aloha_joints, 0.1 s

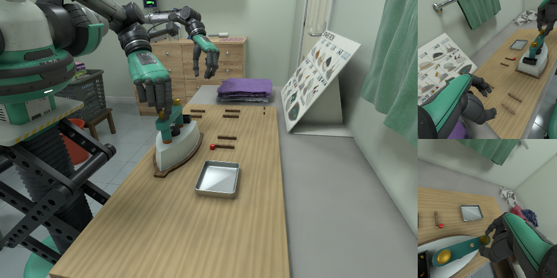R joints 128 17 -114 114 -95 94 -43, 443 -45 155, 1 -2 -100, 70 -72 3, 16, tips 15 25 124, 15 69 125, 7 43 74, -10 40 66, -21 39 59. L joints 129 92 -119 113 110 -56 -9, 451 312 155, -13 -23 -96, -87 49 -1, 36, tips 15 -21 125, 24 -73 126, 7 -72 126, -10 -40 66, -21 -39 59. Torso joints 220. Base. Camera 669 -533 364, -21 85 -48, 98 21 -4
[2.250, 1.600, -2.078, 1.972, 1.924, -0.984, -0.155, 0.38, 0.015, -0.021, 0.125, 0.024, -0.073, 0.126, 0.007, -0.072, 0.126, -0.010, -0.040, 0.066, -0.021, -0.039, 0.059, 2.242, 0.293, -1.991, 1.987, -1.665, 1.649, -0.753, 0.17, 0.015, 0.025, 0.124, 0.015, 0.069, 0.125, 0.007, 0.043, 0.074, -0.010, 0.040, 0.066, -0.021, 0.039, 0.059, 0.220, 0.000, 0.000, 0.000]

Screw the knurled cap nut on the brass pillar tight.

[2.250, 1.599, -2.078, 1.972, 1.923, -0.984, -0.153, 0.38, 0.015, -0.021, 0.125, 0.024, -0.073, 0.125, 0.007, -0.072, 0.126, -0.010, -0.040, 0.066, -0.021, -0.039, 0.060, 2.275, 0.481, -2.015, 2.180, -1.899, 1.405, -1.133, 0.18, 0.015, 0.024, 0.124, 0.015, 0.069, 0.125, 0.007, 0.043, 0.074, -0.010, 0.040, 0.066, -0.021, 0.039, 0.059, 0.220, 0.000, 0.000, 0.000]
